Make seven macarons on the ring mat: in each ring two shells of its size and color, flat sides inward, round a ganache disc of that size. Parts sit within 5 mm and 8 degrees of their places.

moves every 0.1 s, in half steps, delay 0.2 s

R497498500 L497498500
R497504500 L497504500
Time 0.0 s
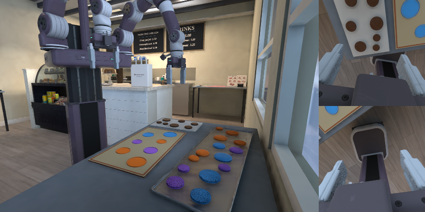C511 R442495430499600500426500433094e410377446 L524512471500600500426500433094e494396492

R498518501e502520499 L498516501e502520499
R498534501e500536500 L498534501e500536500
R498548501e502548499 L497548503e502548499
R497552500e506548498 L497550500e503550497
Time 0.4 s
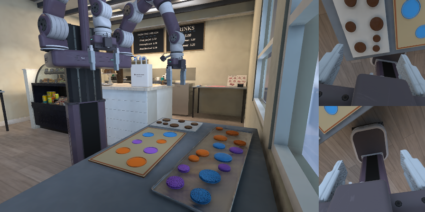C511 R442498430499600500426500433094e411379445 L524515471500600500426500433094e494397491

R496550501e506548498 L497548500e502548499
R497542500e500544500 L497542500e500544500
R498536501e496542501 L498538501e498542501
R497528503e490536504 L498528501e495534504
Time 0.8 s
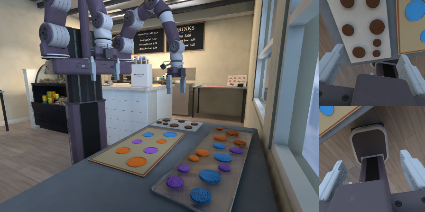C511 R442509430499600500426500433094e412389445 L524526471500600500426500433094e494408491

hold
R497502500
L497498500
hold
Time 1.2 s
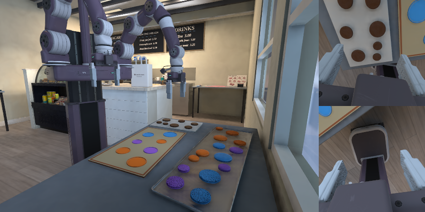C511 R442513431499600500426500433094e410396446 L524530471500600500426500433094e494414492

hold
hold
B505497505
B513491514
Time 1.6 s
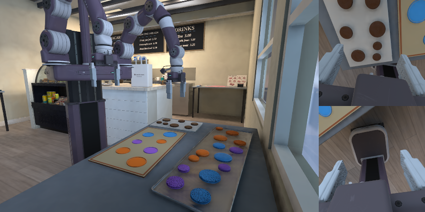C511 R442514430499600500426500433094e410396446 L524531470500600500426500433094e494414491

B524483524
B533477533
B542472542
B548469549
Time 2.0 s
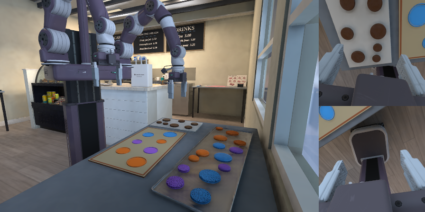C511 R447513426499600500429499429094e413396440 L526530470500600499429499429094e495414489

B553466553
B556464556
B558463558
B557464557
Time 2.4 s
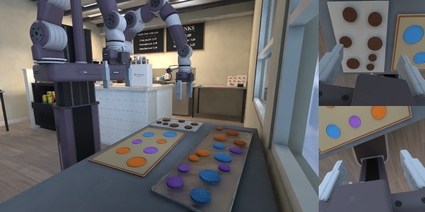C511 R463514408499600500440500420094e426396420 L535531463500600500440500420094e501414479

B554465554
B549468549
B543472543
B535477535
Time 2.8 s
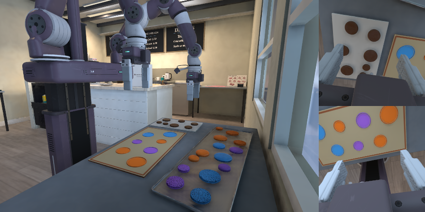C511 R483514392499600500454500411094e446396398 L546531458500600500454500411094e509414469

B525483526
B515489517
B506495507
hold
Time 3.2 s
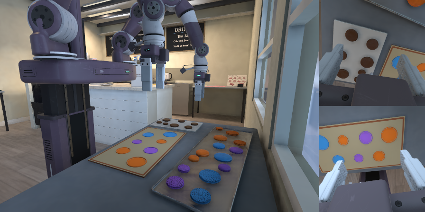C511 R496514385499600500462500407094e460396386 L552531456500600500463500407094e515414463

hold
hold
hold
hold
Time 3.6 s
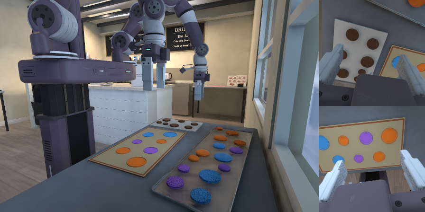C511 R496513385499600500463500407094e461396384 L552530457500600500463500407094e516414462

hold
hold
L497500500500500500460
L507508499500500500460
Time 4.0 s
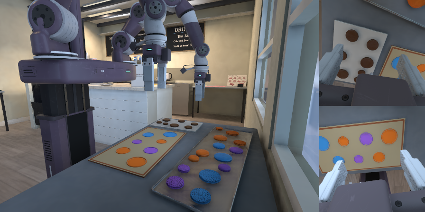C511 R497514385499600500463500407094e461396384 L552531457500600500463500407094e516414462

L519520497500500500460
L532534493500500500488
L540544494
L547552493
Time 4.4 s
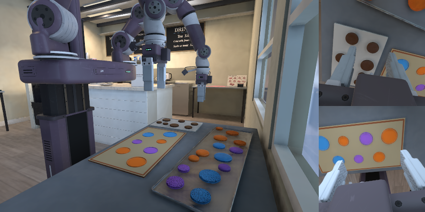C511 R497514385499600500463500407094e461396384 L555534456500600500463500407049e518417462

L552558492
L554566492500500497500
L554570492
L549570492
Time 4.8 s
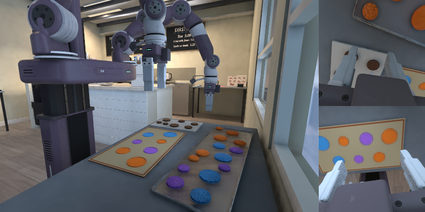C511 R497514385499600500463500407094e461396384 L565546455499600500463499407049e526429461

L544566493
L533552495
L521534497
L509516498
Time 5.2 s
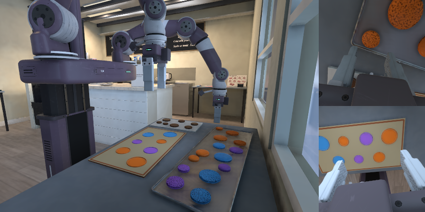C511 R497514385499600500463500407094e461396384 L576560453499600500463500407049e532447460

hold
hold
hold
hold
hold
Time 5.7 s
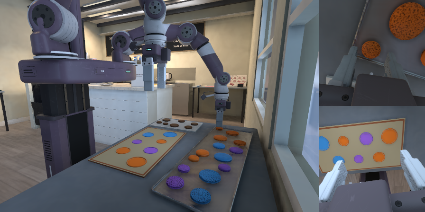C511 R497514385499600500463500407094e461396384 L578563453500600500463500407049e533453460

L497496500
L496494498
hold
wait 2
L501514502
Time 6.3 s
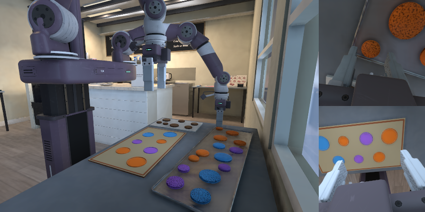C511 R497514385499600500463500407094e461396384 L578563453500600500463500407049e533453460

L503530503
L501530502
L500518500
hold
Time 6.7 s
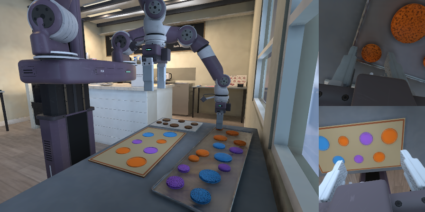C511 R497514385499600500463500407094e461396384 L578567453500600500463500407049e533456460

L497500500
hold
L497498500500500500483
hold
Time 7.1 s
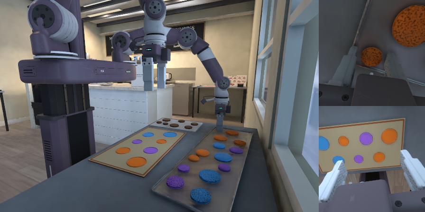C511 R497514385499600500463500407094e461396384 L578569453500600500463500407049e533459460

hold
hold
R499500498500500500466 L499494498
R501508492 L497476500
R503518482 L495454497
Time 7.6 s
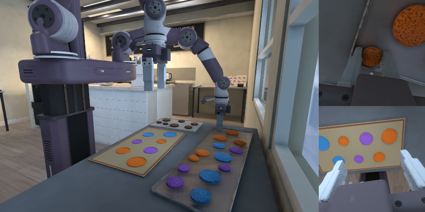C511 R497514385499600500463500407094e461396384 L578569453500600500463500407033e533459460

R506530473 L479452489
R509538465 L462460481
R510546457 L438476469
R512550453 L420486461
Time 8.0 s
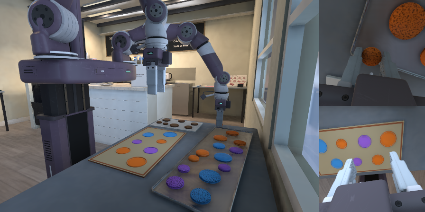C511 R498517382499600500463500407060e465398383 L577562452501600500463500407033e532451459

R512552453 L407494454
R513552454 L402496453
R513552454 L401498451
R514552453 L401498451
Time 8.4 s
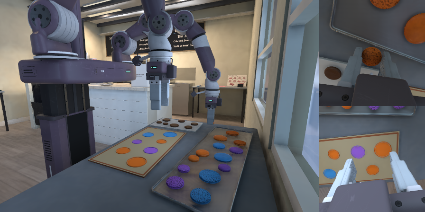C511 R501528373498600501463500407060e473406376 L562559445501600500463500407033e528441453

R514552453 L401498451
R514552453 L402498453
R514552453497500497500 L401498451
R513552454 L402498453
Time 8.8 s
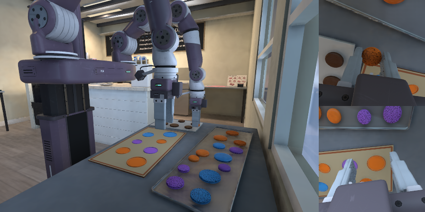C511 R504539363498600501463500407060e480416369 L542559435501600500463501407033e521436443

R513558454 L401498451
R513562454e511536479 L402498453e458492431
R513562457e507536483 L411498456e458494431
R512560463 L423498461e454498442
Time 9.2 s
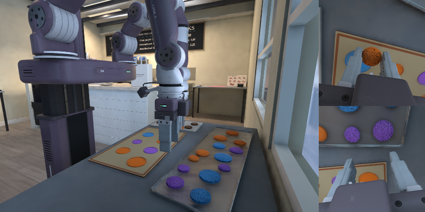C511 R507551353499600500463500407060e485427361 L522559424501600500463500407033e511433432

R509550471 L442498471
R505530482 L463498482
R503512495 L482500492
L493500498
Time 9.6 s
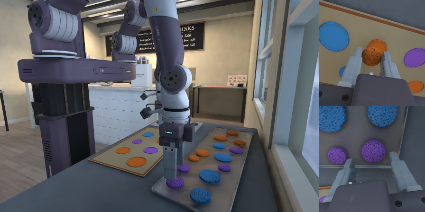C511 R509564345499600500463500407060e487440355 L505559416501600500463501407033e502432420

hold
R498498501
hold
hold
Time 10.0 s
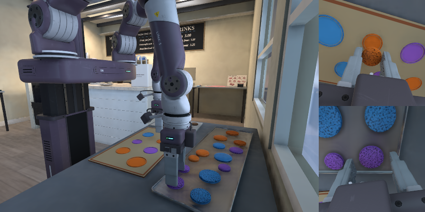C511 R510565345500600500463500407060e488442354 L503559415500600500463500407033e500432418

hold
R497496503 L500500503
hold
hold
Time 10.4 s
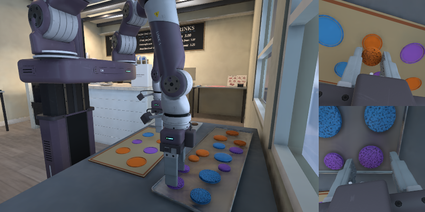C511 R509565344500600500463500407060e488442354 L503559415500600500463500407033e500432418

hold
R500516503 L498526501
R501530504 L500552500
R501530504 L500552500
R501518502 L498532501
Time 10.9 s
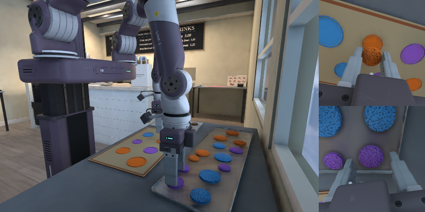C511 R509566345500600500463500407060e488443354 L503561415500600500463500407033e501434418

R498508501 L497514503
L497504503
hold
R498498501502500499483 L498498501500500500510
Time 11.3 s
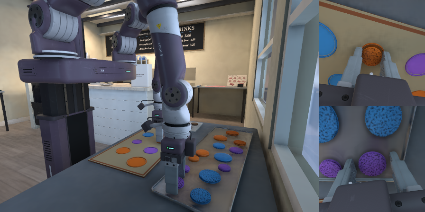C511 R510571345499600500463500407060e489447354 L503569415500600500463500407033e502442416

hold
hold
hold
R498494501 L498494501
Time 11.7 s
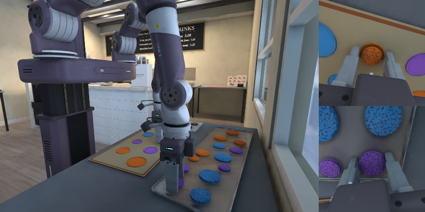C511 R510571345500600501463501407045e489447354 L503569415500600500463500407043e502442416

R500472503 L500476503
R497450505 L500456506
R490448519 L500454521
R485460537 L502464541
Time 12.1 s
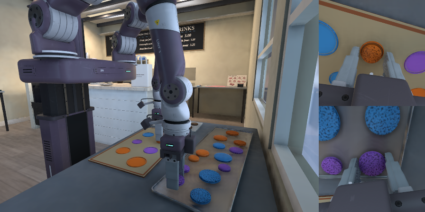C511 R510569345500600501463501407045e488445354 L503567415500600500463500407043e502440416

R481476557 L506478567
R476488572 L509490588
R469496583 L509496601
R466498589 L509498604
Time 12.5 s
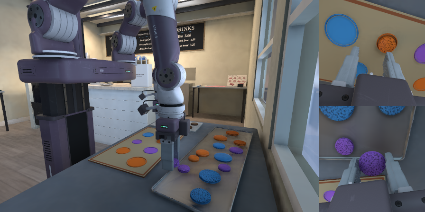C511 R506561353500600500463500407045e487437359 L504559425500600500463500407043e504433423

R466498589 L508498605
R466500589 L508500605
R466500589 L510502606
R468500587 L509508604
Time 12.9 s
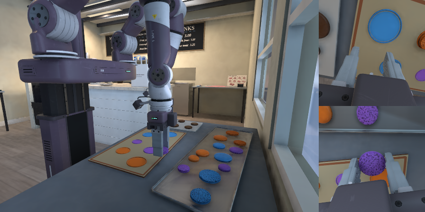C511 R500560371500600500463500407045e488434371 L507559447500600499463499407043e515433440

R472498580502500499500 L508512597502498499500
R476498572 L507512587
R481498554 L506510564
R488498535 L503508540
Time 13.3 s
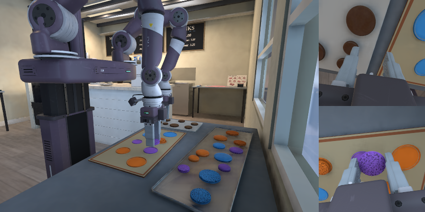C511 R493561388501600499463500407045e487434387 L509561468500600499464499407043e523436464

R496498514e522496518 L502504517
R501498504
R500498500e534494508
Re536494508
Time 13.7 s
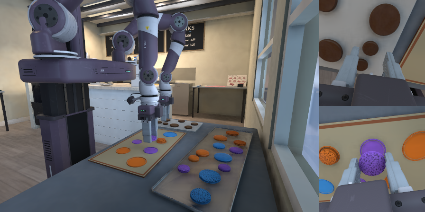C511 R491561395501600500463500407045e482434393 L510562476500600500464500407043e524437477

hold
hold
R497526497 L498518501
R496552495e524550503 L500534503
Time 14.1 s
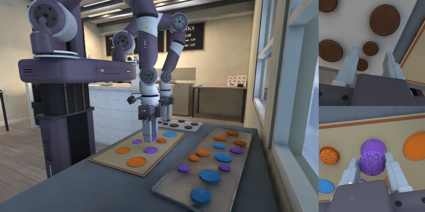C511 R491561395501600500463500407045e481434393 L510563476500600500464500407043e524437477

R496552495e530550500 L500534503
R499534498 L501522502
R497514500
R496502498 L494500500
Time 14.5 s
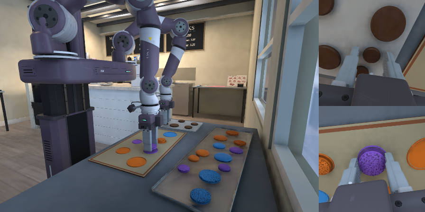C511 R491569394500600500463500407045e485441393 L510568476500600500464500407043e526443477

hold
hold
hold
R500500500500500500510 L500498500500500500483
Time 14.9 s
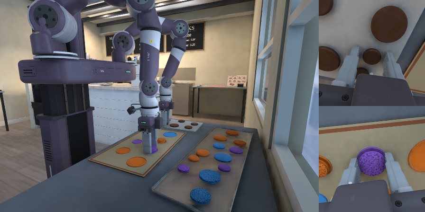C511 R491571394501600500463501407045e485443393 L510569476500600500464500407043e526445477

hold
hold
hold
R499484498 L497486497
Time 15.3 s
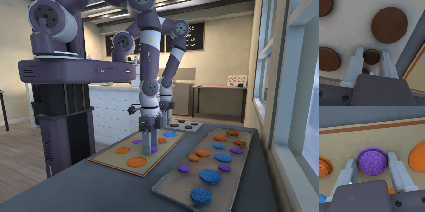C511 R491571394500600500463500407055e485443393 L511569476500600500464500407029e526445478

R497460497 L497462497
R501450492 L497450487
R508456482 L493456471
R520470469500500500494 L492470446
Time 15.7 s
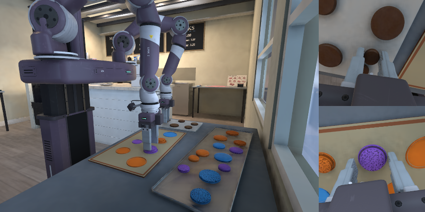C511 R491566394501600500463501407055e484440393 L510565476500600500464500407027e525441477

R534482457 L489484421
R539494447 L489492406
R545496442e521502452 L487496397
R543498440500500500500e516506451 L485498396
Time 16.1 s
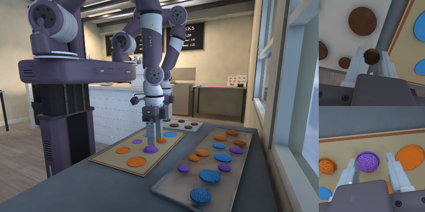C511 R497560387501600500463500407049e485434388 L509559463500600501464501407027e522434464

R543498440 L484500394
R542502442 L484502394
R543504440 L487500391497502500500
R543510443 L488500399
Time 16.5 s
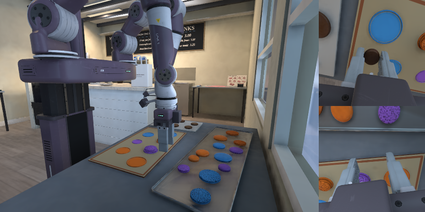C511 R507560375501600500463501407049e488435378 L506559441501600501464501407027e515433439

R540516449 L492500406
R531516459 L492500424
R522512473 L493500447
R511506485497498500500 L498498470
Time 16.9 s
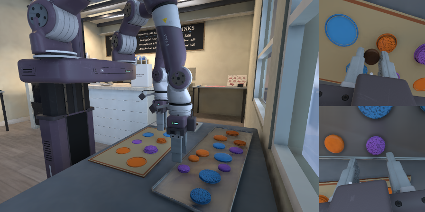C511 R515563364500600501463501407049e490440370 L504559420501600500463500407027e503432422

hold
L499500498
L498500501
R498500501
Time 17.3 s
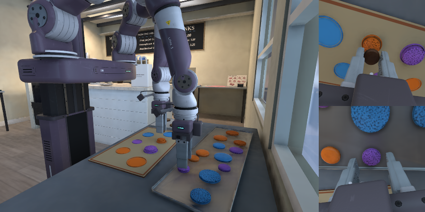C511 R517565361500600500464500407049e491443367 L503559415500600500463500407027e500433418

R498510501 L500510500
R498526504 L501532502
R498532504 L501542502
R500526503 L501534502
